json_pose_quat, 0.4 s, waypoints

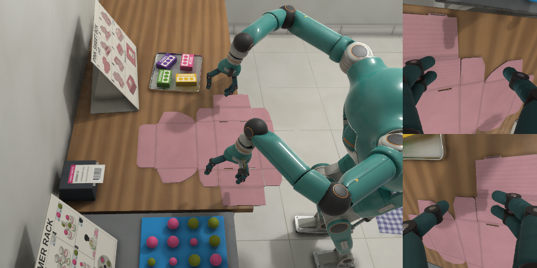R 625 -215 886, 34 3 -94, -94 6 -34, 60, tips 0 -39 146, 12 39 147, -12 38 147. L 633 213 885, 35 1 -94, 94 0 35, 96, tips 0 57 146, 12 -56 146, -12 -56 146. Base. Camera 779 1123 2094, -5 -67 -74, -100 4 3
{"right": {"position": [0.625, -0.215, 0.886], "rotation": [0.135, -0.677, 0.715, -0.109], "gripper": 0.060, "thumb": [0.000, -0.039, 0.146], "index": [0.012, 0.039, 0.147], "middle": [-0.012, 0.038, 0.147]}, "left": {"position": [0.633, 0.213, 0.885], "rotation": [0.124, 0.694, 0.698, 0.128], "gripper": 0.096, "thumb": [0.000, 0.057, 0.146], "index": [0.012, -0.056, 0.146], "middle": [-0.012, -0.056, 0.146]}, "base": [0.000, 0.000, 0.000]}

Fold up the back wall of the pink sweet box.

{"right": {"position": [0.648, -0.203, 0.886], "rotation": [0.207, -0.542, 0.815, 0.010], "middle": [-0.012, 0.039, 0.147]}, "left": {"position": [0.584, 0.097, 0.866], "rotation": [0.123, 0.695, 0.697, 0.128], "index": [0.012, -0.057, 0.147]}}
